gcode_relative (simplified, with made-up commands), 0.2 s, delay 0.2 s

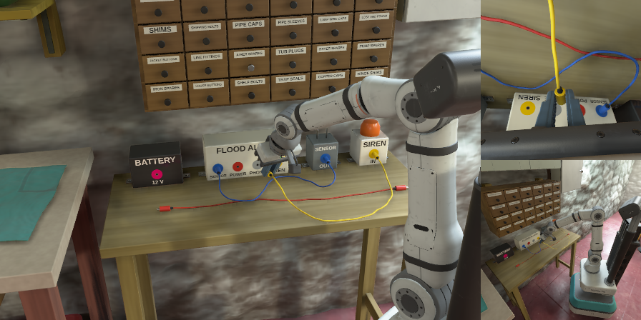R 573 -46 73, 52 -14 -84, 27 96 1, 13. Base. Camera -293 785 694, 69 -58 -44, -66 -75 -3

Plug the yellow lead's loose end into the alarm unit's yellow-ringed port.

G91 G1 X8.9 Y-21.9 Z-8.8 A0.0 B0.3 C-6.1 S0.3
